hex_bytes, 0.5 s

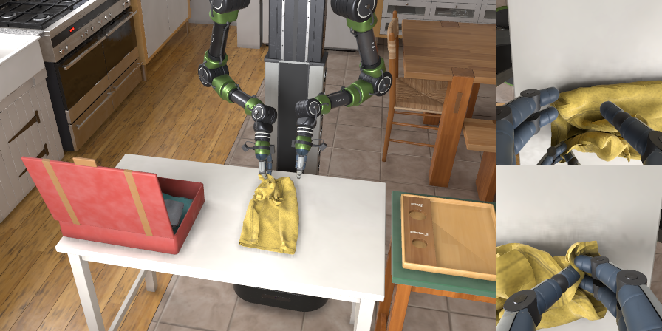R 51 1182 1688, 11 99 -3, 27 0 96, 0, tips 0 -7 146, 12 3 147, -12 4 147. L 178 1137 1649, -7 100 1, -17 0 -99, 43, tips 0 31 146, 12 -29 147, -12 -30 146. Base. Camera 1232, -1 56 83, 100 1 0

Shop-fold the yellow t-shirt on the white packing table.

800800800800800800FFF8008008008008008008008008006E77838E181374B7CEA80800800800800800800800800800800800800
